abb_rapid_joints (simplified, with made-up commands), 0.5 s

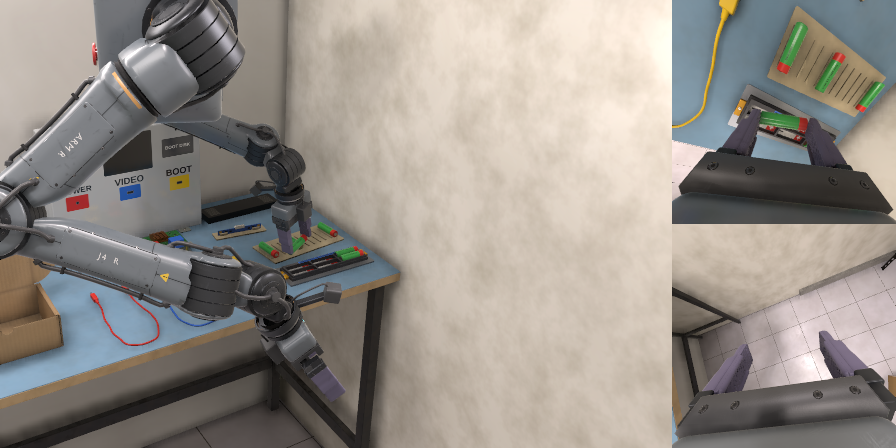R joints -55 6 24 131 -39 -36 -156, 218 -316 203, 53 11 -84, 16 -99 -3, 94. L joints -21 31 -10 101 -31 -63 5, 312 343 76, 18 14 -97, 72 66 23, 64. Torso joints 658. Base. Camera -37 -1276 969, 24 86 -45, 97 -24 6
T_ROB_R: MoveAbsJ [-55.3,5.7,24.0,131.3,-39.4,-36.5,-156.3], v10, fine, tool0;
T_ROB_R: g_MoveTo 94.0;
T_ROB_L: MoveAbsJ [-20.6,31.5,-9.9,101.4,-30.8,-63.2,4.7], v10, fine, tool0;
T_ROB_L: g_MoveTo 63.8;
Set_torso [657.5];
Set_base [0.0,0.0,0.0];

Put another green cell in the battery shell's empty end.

T_ROB_L: MoveAbsJ [-7.4,22.0,-8.1,87.7,-56.6,-75.9,-3.4], v150, fine, tool0;
T_ROB_L: g_MoveTo 54.0;
